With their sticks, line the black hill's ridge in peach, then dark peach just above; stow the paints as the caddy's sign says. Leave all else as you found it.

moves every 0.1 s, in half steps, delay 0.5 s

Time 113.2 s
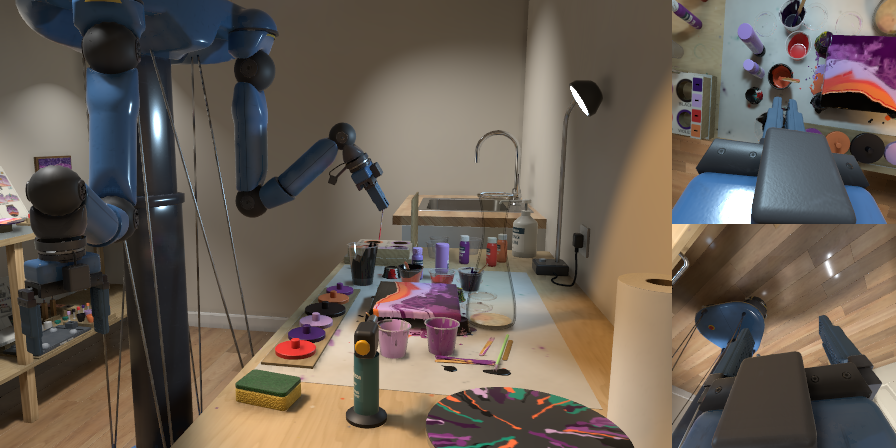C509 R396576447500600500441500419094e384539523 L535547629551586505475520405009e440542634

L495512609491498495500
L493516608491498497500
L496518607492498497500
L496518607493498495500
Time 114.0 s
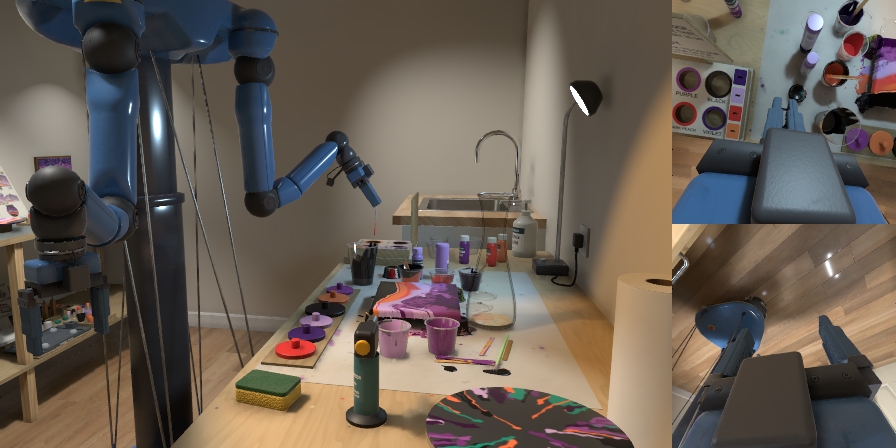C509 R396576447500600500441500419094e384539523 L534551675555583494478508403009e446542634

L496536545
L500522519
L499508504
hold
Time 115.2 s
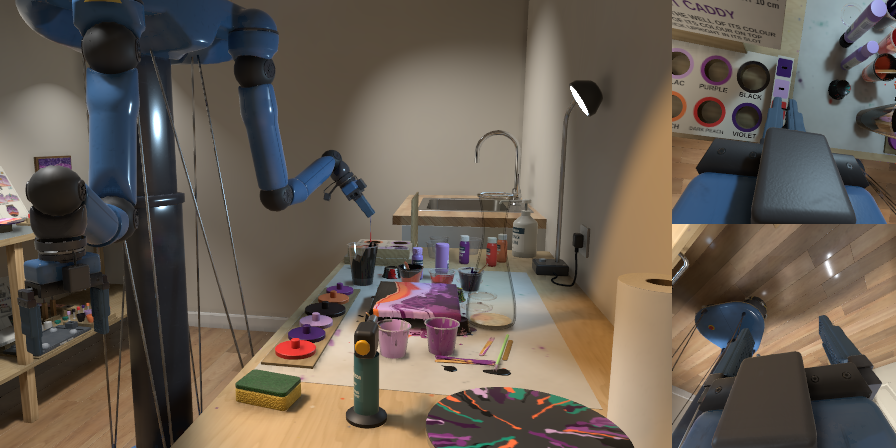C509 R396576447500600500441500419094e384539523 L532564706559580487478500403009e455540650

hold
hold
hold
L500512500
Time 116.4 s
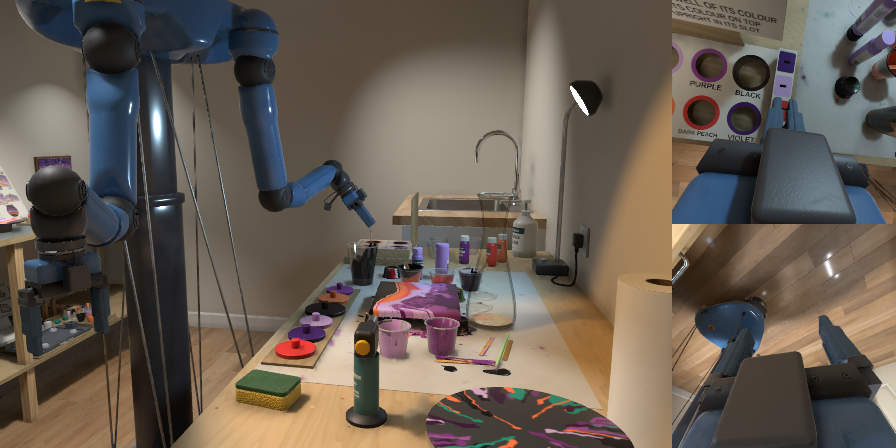C509 R396576447500600500441500419094e384539523 L532573706559580487478500403009e455540649

hold
L493476502
L484452503
L485448495501504503500
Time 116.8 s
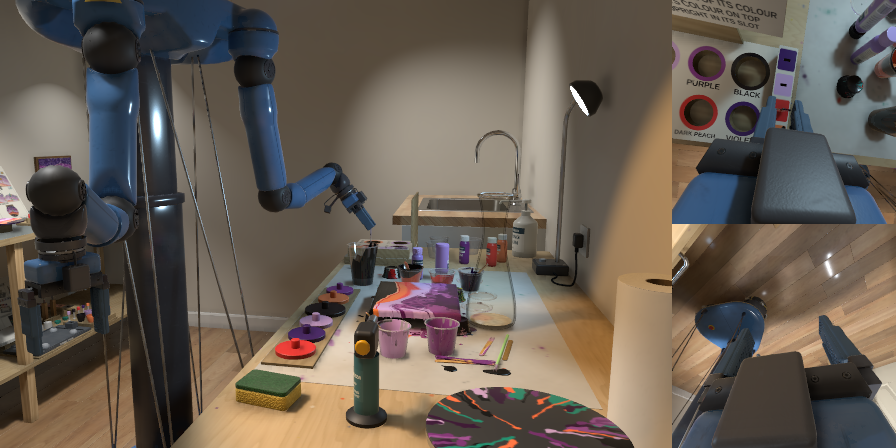C509 R396576447500600500441500419094e384539523 L532574707559580487478500403024e454540648

L490458480502512507510
L499476449507526515500
L509494421513540522500
L516510404517550523500
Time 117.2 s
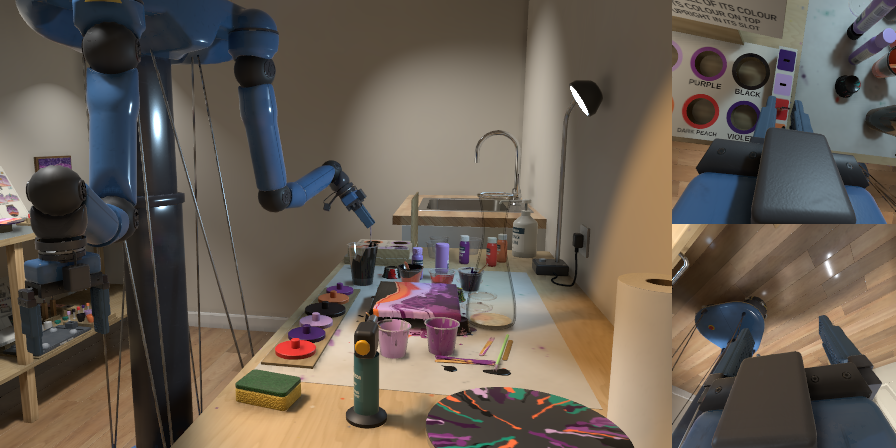C509 R396576447500600500441500419094e384539523 L531571707559580487478500403024e454540648

L518518396522554523500
L520522397524554521500
L521522399526554518500
L521520401526554516500
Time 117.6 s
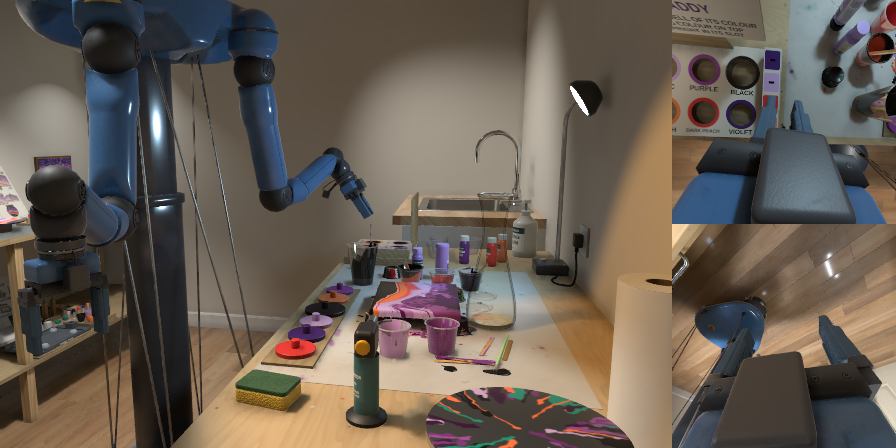C509 R396576447500600500441500419094e384539523 L530564699550585483464502407031e455540649

L521518401527554514500
L522516404528554512500
L522514404528556510500
L523510402529556508500
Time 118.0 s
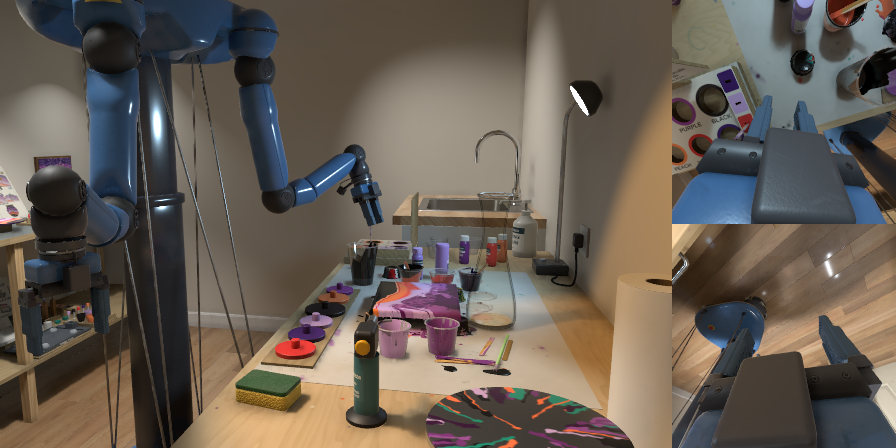C509 R396576447500600500441500419094e384539523 L534568677527595483430507429034e458541643

L523508402529554508500
L523504402530554506500
L523504402530554506500
L523508406530550505500
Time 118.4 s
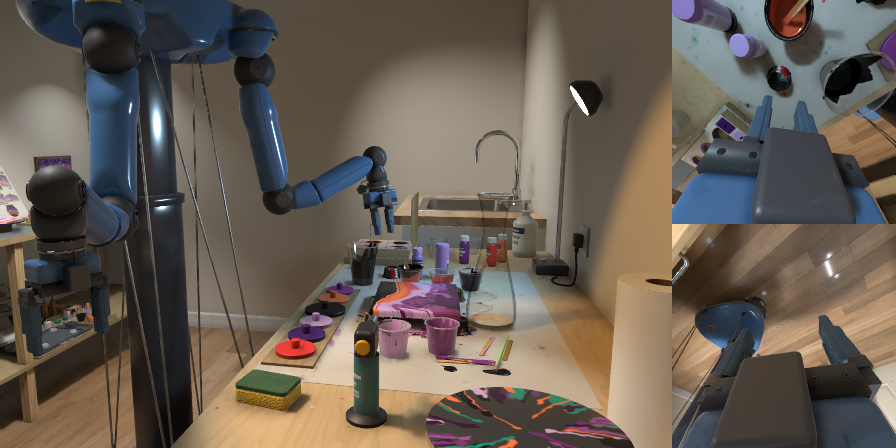C509 R396576447500600500441500419094e384539523 L539572655512599496407510466034e459541638

L523512417529546502500
L518520445519532500500
L511526474511518500500
L505520493
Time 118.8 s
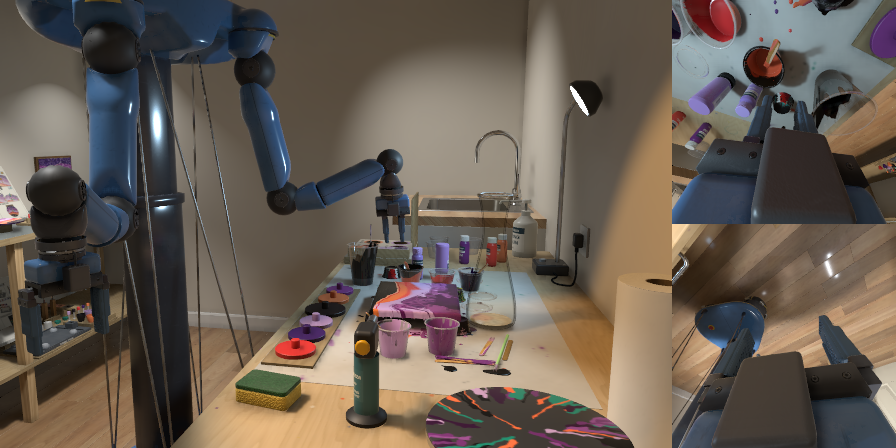C509 R396576447500600500441500419094e384539523 L544573633508598515401507509034e463540632

L502506501500502500500
hold
hold
L500514506499500497488
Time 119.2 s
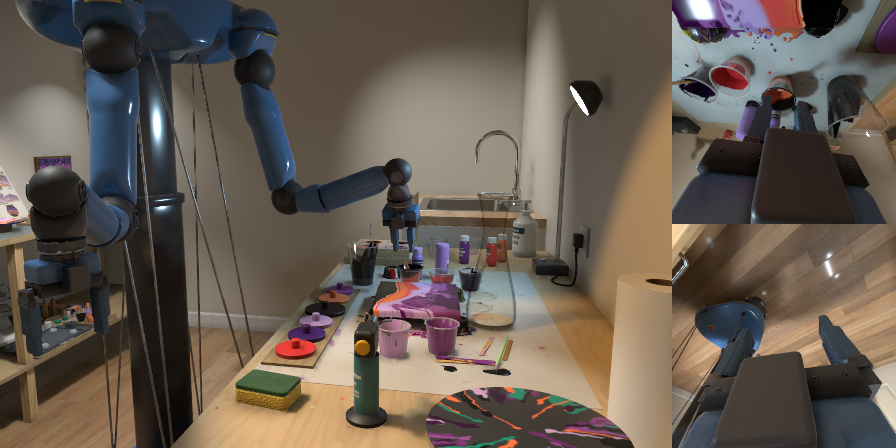C509 R396576447500600500441500419094e384539523 L548577618513594531408500538034e467539626

L500528511498498495500
L503536514
L505536515499500497500
L506534513
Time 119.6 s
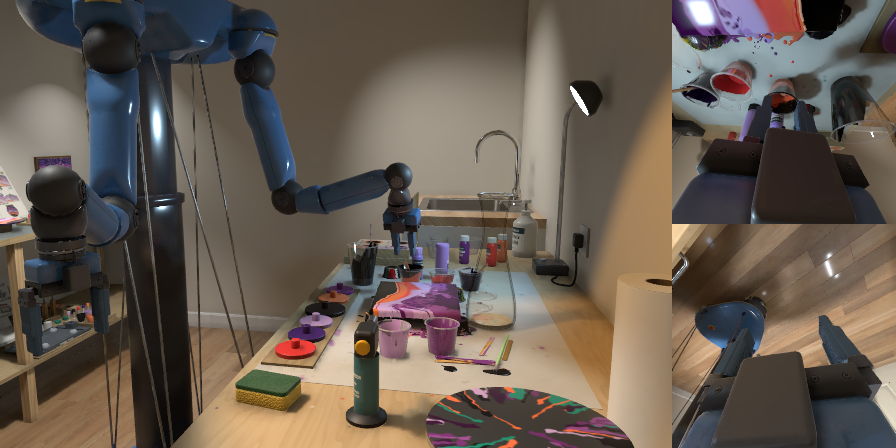C509 R396576447500600500441500419094e384539523 L549579618514594531408500540034e467539625

L505530508
L502518505
hold
hold
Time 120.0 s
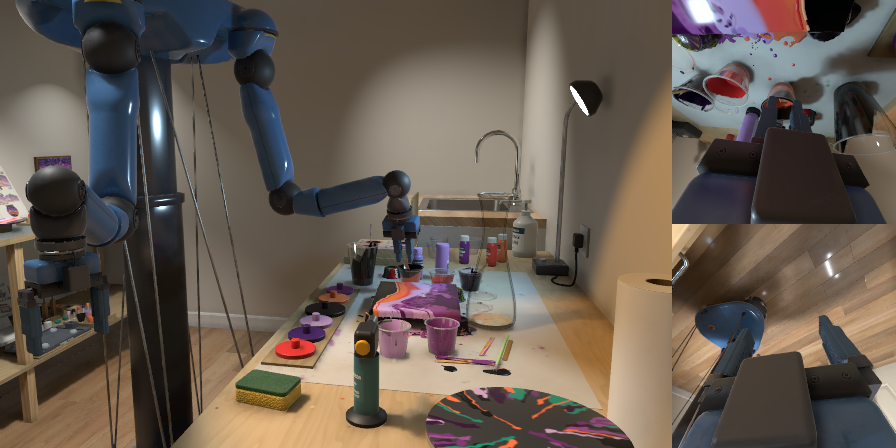C509 R396576447500600500441500419094e384539523 L549585620515594530408502539022e465540626

L500498500498500499478
hold
L500500500500500500500
hold
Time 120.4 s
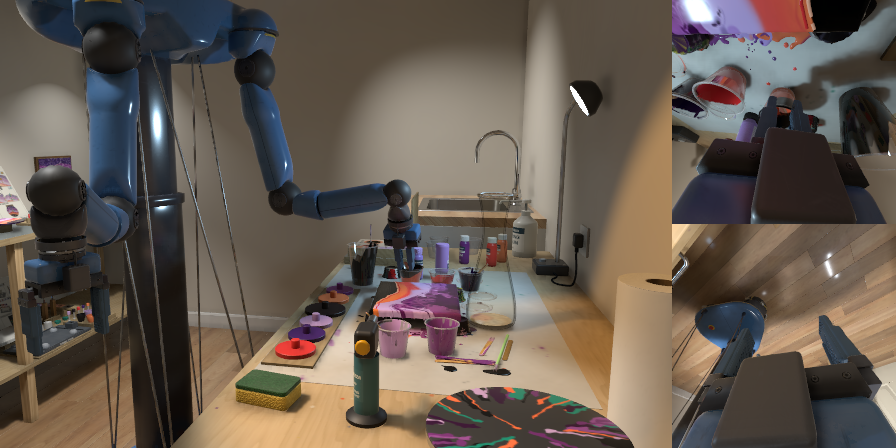C509 R396576447500600500441500419094e384539523 L550590622516594530408503540022e464540627

hold
hold
hold
hold
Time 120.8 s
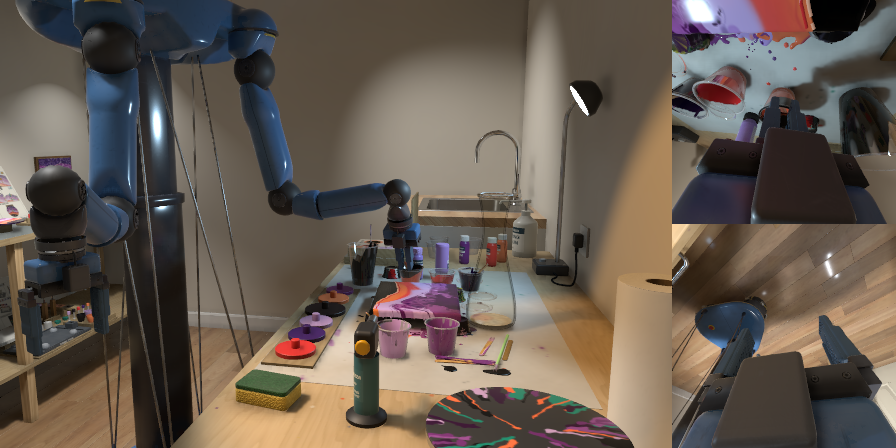C509 R396576447500600500441500419094e384539523 L550590622516594530408503540009e464540627

L496476494
L490450486
L488434481
L487432483
